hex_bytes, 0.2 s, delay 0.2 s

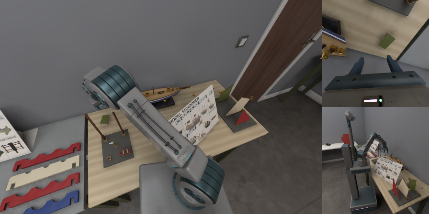R -366 631 529, -13 96 26, -74 8 -67, 68. Base. Head -7 51. Camera 802, 0 78 63, 100 0 0

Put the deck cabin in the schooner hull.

7F183981E7F180E632627800800800800800
